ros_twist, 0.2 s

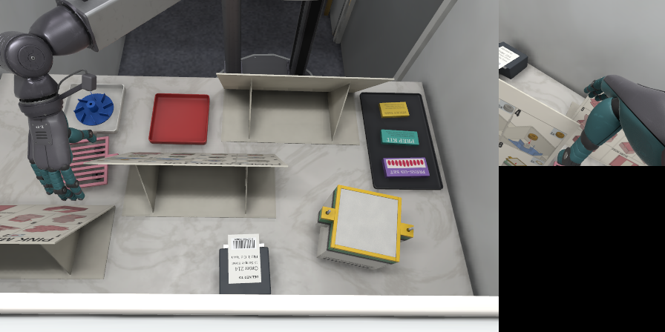R 758 -471 274, -2 12 -99, 100 -8 -3, 93, tips 15 -15 119, 21 109 117, 4 110 120, -13 111 117, -29 106 95. Base. Camera 1035 -166 902, -40 4 -92, 3 100 3

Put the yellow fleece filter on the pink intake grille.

twist: {linear: {x: 0.075, y: 0.200, z: 0.095}, angular: {x: -0.05, y: 0.01, z: -0.05}}
gripper: {position: 0.093}
thumb: {thumb_x: 0.000, thumb_y: 0.000, thumb_z: 0.000}
index: {index_x: 0.000, index_y: 0.000, index_z: 0.000}
middle: {middle_x: 0.000, middle_y: 0.000, middle_z: 0.000}
ring: {ring_x: 0.000, ring_y: 0.000, ring_z: 0.000}
little: {little_x: 0.000, little_y: 0.000, little_z: 0.000}
cmd_vel: {linear: {x: 0.000, y: 0.000}, angular: {z: 0.00}}
